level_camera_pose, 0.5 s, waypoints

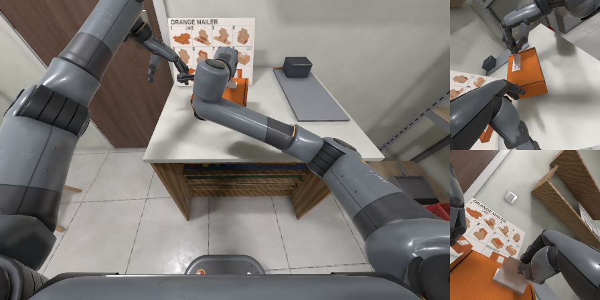R -1 238 552, 11 74 66, 25 -67 70, 0, tips 17 39 123, 24 49 125, 6 52 124, -12 43 119. L -210 276 575, -14 99 0, -96 -14 -24, 96, tips 16 17 120, 29 -109 122, 6 -111 123, -18 -110 119. Base. Head 0 50. Camera 1226, 0 77 64, 100 0 0
R500559388511574566525433570000t500500500i500500500m500500500r500500500 L448569394486599500404486476096t500500500i500500500m500500500r500500500 B500500500 E500500

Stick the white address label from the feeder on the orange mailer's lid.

R500565388511574566525433570000t506528487i498480490m500490495 E499500
